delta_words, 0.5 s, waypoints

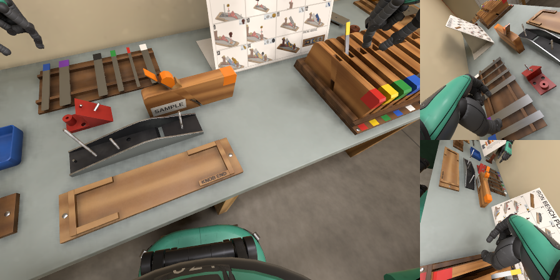R 345 224 354, 0 100 1, -98 0 21, 8, tips 15 30 125, 16 63 125, 6 44 74, -10 40 66, -22 39 60. L -409 273 381, 0 100 1, -93 0 -37, 33, tips 15 -13 124, 15 -79 126, 6 -43 75, -10 -41 66, -21 -39 60. Base. Camera 1195, 3 88 48, 100 -3 0

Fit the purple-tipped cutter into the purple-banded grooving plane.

R up 1 close 1t500500500i500501501r500500500l500500500 L right 6 down 64 away 24 tipaway 0 close 11t500493500i500507500m500500500r500500500l500500500 B500500500
